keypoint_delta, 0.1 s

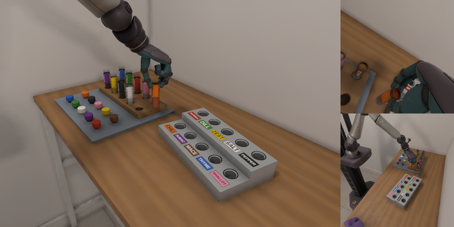R -40 288 718, 0 100 0, 88 0 48, 18, tips 15 29 124, 23 62 125, 6 61 125, -10 40 58, -21 40 53. Base. Camera 435, 1 48 88, 100 -2 0

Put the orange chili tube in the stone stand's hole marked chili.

R553495456512500508488500490t502520494i498490497m500490495r499501499l500500499
